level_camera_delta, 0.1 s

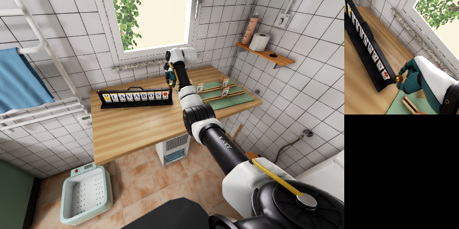R 1 444 682, 0 100 0, -59 0 81, 11, tips 10 28 124, 18 63 125, 7 45 69, -10 41 62, -22 41 56. Base. Camera 570, 1 72 70, 100 -2 0

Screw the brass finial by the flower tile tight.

R500500500500500500489t508506499i498496499m500500500r500500500l500500500 B500500500
